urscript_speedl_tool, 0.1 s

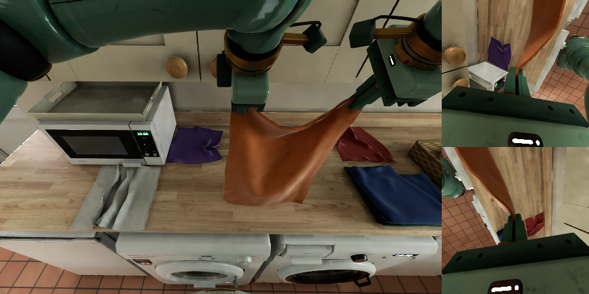R 269 198 317, 0 90 43, 1 -43 90, 3. L 39 201 309, 1 90 44, -1 44 -90, 3. Base. Head 0 46. Camera 1606, 0 72 70, 100 0 0

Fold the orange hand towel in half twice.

speedl(in_tool([0.000, 0.000, 0.000, 0.00, 0.00, 0.00]), a=5) # right
rq_move(255) # right
speedl(in_tool([0.000, 0.000, 0.000, 0.00, 0.00, 0.00]), a=5) # left
rq_move(255) # left
set_base([0.000, 0.000, 0.00])
set_head([0.00, 0.00])
